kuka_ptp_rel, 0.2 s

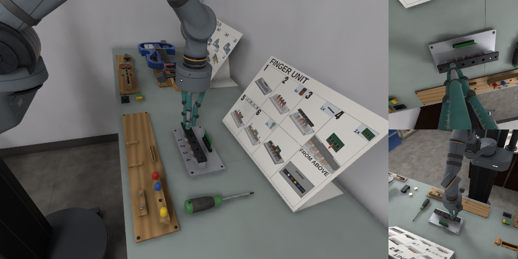R joints 28 -34 42 99 -12 46 -37, 586 -31 83, -1 0 -100, 51 -86 0, 16. Torso joints 820. Base. Camera 405 -547 493, 29 73 -62, 95 -30 8

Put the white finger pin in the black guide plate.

PTP_REL {A1 0.07, A2 -0.12, A3 1.41, A4 0.20, A5 0.53, A6 -1.92, A7 0.59}
GRIP(9.0)
